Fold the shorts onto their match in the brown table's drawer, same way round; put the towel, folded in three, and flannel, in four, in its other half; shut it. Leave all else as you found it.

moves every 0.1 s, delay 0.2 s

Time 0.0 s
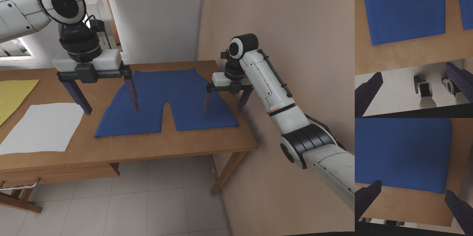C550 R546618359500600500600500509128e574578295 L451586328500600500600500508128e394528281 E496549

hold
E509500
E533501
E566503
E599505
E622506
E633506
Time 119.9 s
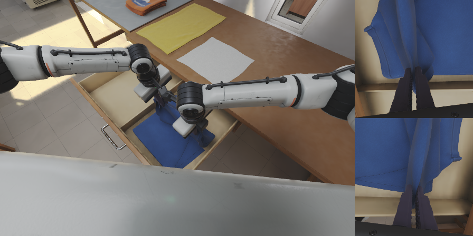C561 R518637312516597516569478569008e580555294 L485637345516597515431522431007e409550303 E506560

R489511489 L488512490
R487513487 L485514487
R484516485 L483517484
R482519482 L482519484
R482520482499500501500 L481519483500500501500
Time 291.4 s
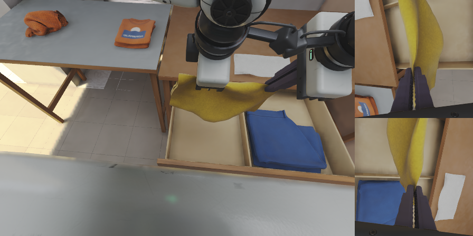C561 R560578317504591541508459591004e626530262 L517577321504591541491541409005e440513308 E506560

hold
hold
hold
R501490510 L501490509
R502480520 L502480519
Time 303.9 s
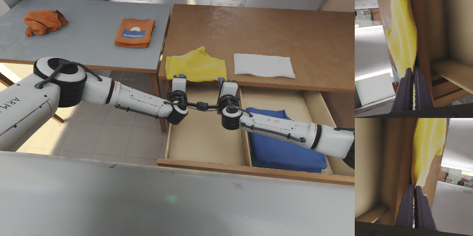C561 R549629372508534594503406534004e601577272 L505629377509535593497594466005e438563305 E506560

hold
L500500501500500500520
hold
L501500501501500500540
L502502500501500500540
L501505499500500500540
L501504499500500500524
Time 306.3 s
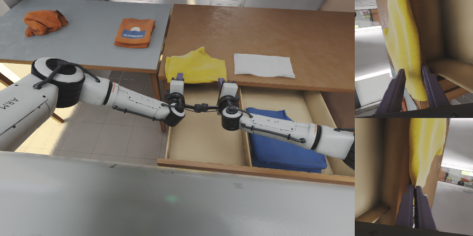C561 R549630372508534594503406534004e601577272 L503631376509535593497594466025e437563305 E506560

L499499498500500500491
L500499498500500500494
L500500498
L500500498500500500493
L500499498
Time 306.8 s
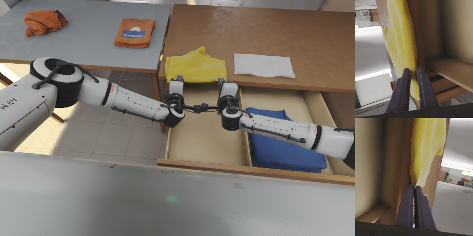C561 R549630372508534594503406534004e601577272 L503631375509535593497594465015e436563305 E506560

hold
hold
L499500500
hold
hold
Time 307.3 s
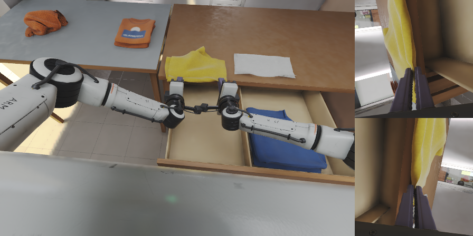C561 R549630372508534594503406534004e601577272 L502631374509535593497594465007e436563305 E506560

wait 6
R500496501498500500500 L500496500499500500500
R500491501497500500500 L500490501497500501500
R501484501495500500500 L500483502495500501500
R500479500493500501500 L501479502493499501500e493477507
R500476500492500501500 L501475501492499501500e493474507
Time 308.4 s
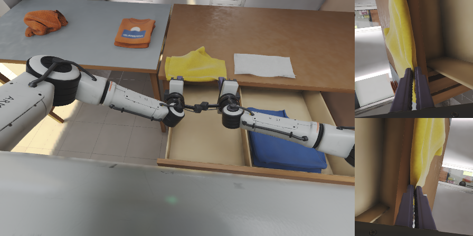C561 R549627372508537592503407537004e603574272 L502628374509538592496593463007e434559306 E506560

R501475500491501501500 L501473501492500501500e492474506
R500474500491501501500 L500473501491500500500e492474505
R500474499491500501500e505477509 L501473500491500500500
R500474498491500500500e505476508 L501473499492500501500
R501473498491500500500e504476508 L501472499492500501500
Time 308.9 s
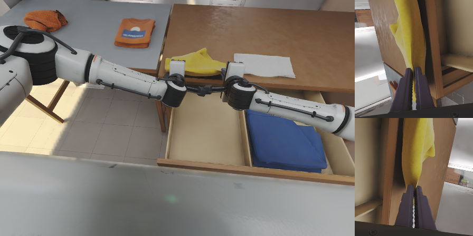C561 R549613372508551586505414551004e607563276 L503614375508551585495586449007e430545309 E506560

R500472498491500501500 L501471499492500501500
R501471498492500501500 L501470498492500501500
R501471497492500501500 L501470498492499501500
R501472496491500501500 L501471498492499501500
R501473496491500501500 L501473498492500501500
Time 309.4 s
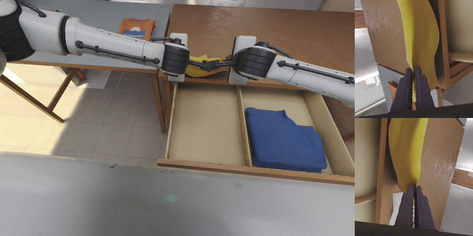C561 R549598371507564577506423563004e608552280 L503598374507564577494577437007e427532310 E506560

R501476496492500501500 L501475497492500501500
R502479494492500501500 L502478495492500501500
R503481491492501500500 L504481493492500501500
R505482485492501500500 L505482487493500501500e506486499
R506483479493500501500 L506483481493500500500e504484498
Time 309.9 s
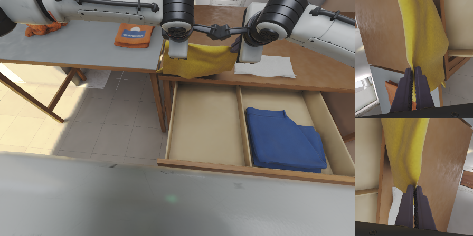C561 R550585368506575566507434574004e608543282 L504585372506575566493566426007e428524309 E506560

R509484474493500501500 L508483475493500500500
R509486470492500501500 L509485471493500501500
R508489469492500500500 L508489468493500501500
R508492468492500500500 L508492468493499501500
R507496469493501500500 L506496470494499501500
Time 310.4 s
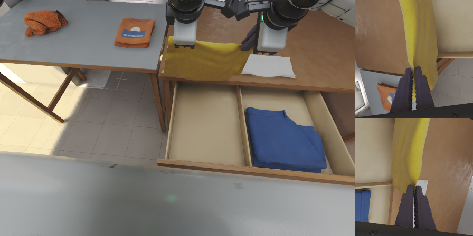C561 R554576355505583556508444582004e613538278 L508576359505583556492556418007e431517308 E506560

R506499471495501501500e511494489 L505499471495500501500
R504501472496500501500 L505500472496500500500
R504501472496500500500 L505500472496500500500
R504501472496500500500 L504501471496500501500
R504501471496500500500 L503501471496500501500e505494499
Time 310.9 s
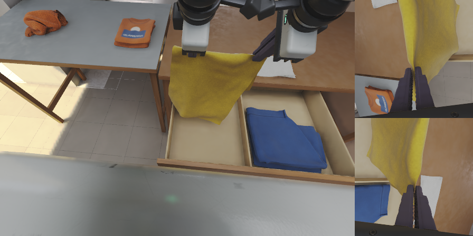C561 R557575339504588548508452587004e619535272 L512574343505588548492548413007e434515308 E506560

R503502470496500500500 L503501470497500500500
R503502470496500500500 L503502470497500500500
R502502474496500500500 L502502474497500500500
R501502479 L501502479497500501500
R501502486497500500500 L501501485
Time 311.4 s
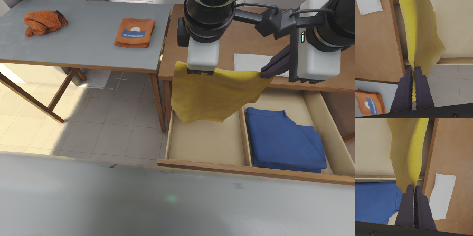C561 R559575323504590543508457590004e623535267 L513575327504590543492543410007e436513308 E506560

R501501491 L501501490499500500500
R500500496 L500500495499500500500
hold
hold
hold
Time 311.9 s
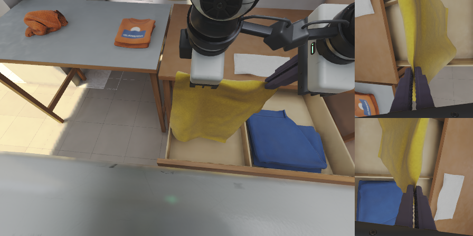C561 R559576317504591540508459591004e624535265 L514575321504591541491541409007e437513308 E506560

hold
hold
hold
hold
hold
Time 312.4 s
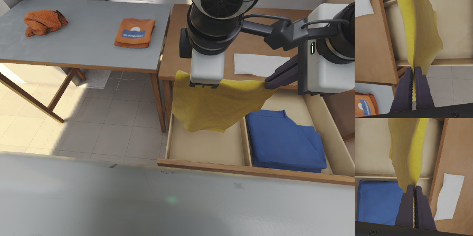C561 R559576317504591540508459591004e624535265 L514575321504591541491541409007e437513308 E506560

hold
hold
hold
hold
hold
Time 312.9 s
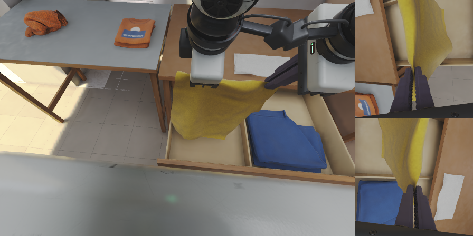C561 R559576317504591540508459591004e624535265 L514575321503591541491541409007e437513308 E506560

hold
hold
hold
hold
hold
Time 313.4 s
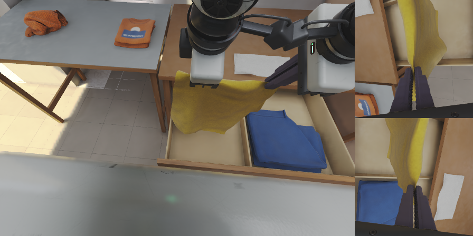C561 R559576317504591540508459591004e624535265 L514575321503591541491541409007e437513308 E506560

hold
hold
hold
hold
hold
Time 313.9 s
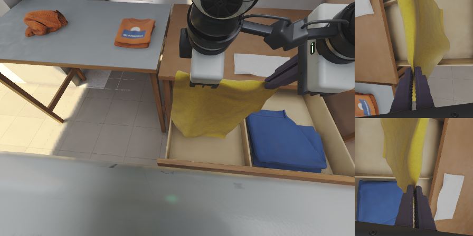C561 R559576317504591540508459591004e624535265 L514575321503591541491541409007e437513308 E506560

hold
hold
hold
hold
hold
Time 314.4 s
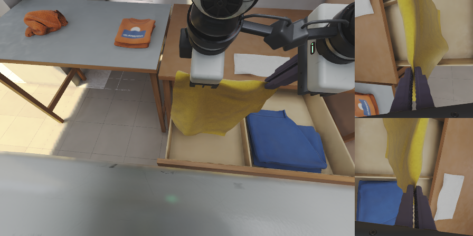C561 R559576317504591540508459591004e624535265 L514575321503591541491541409007e437513308 E506560

hold
hold
hold
hold
hold
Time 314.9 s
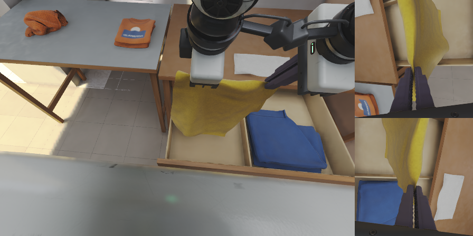C561 R559576317504591540508459591004e624535265 L514575321503591541491541409007e437513308 E506560

hold
hold
hold
hold
hold
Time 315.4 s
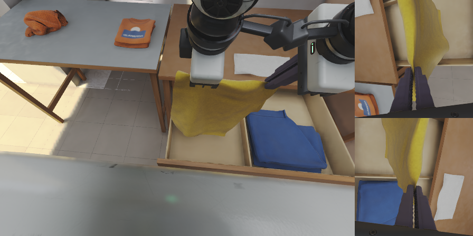C561 R559576317504591540508459591004e624535265 L514575321503591541491541409007e437513308 E506560

hold
L500501501
R500501501 L500502502500500499500
R500502503 L500503504
R499502506499500498500 L500506506499500498500
R499503509499500497500 L500508509499500497500
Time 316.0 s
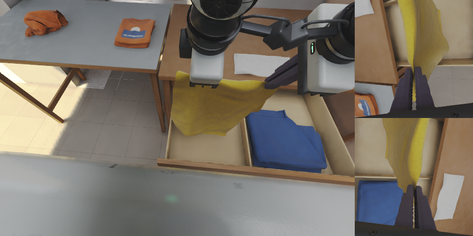C561 R559576318504591540508459591004e624535266 L513576322504591541492541409007e437514308 E506560

R499503510499500497500 L499509511499500497500
R500503510499500497500 L499508511499500497500
R500503510499501497500 L500509510499500496500
R499503510499500497500 L500509511499500496500
R499503509500500497500 L499508510499500497500
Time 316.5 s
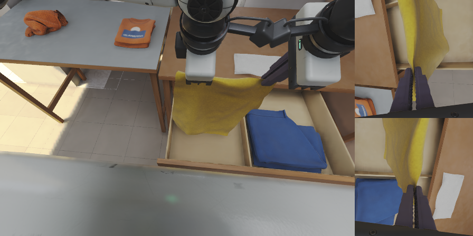C561 R559578322509592539506461592004e620535271 L513580327509592539494539408007e432519309 E506560

R500502507500500498500 L500506508500500498500
R500502505 L500504505500500498500
R500501503499500499500 L500502502
L500501501
hold
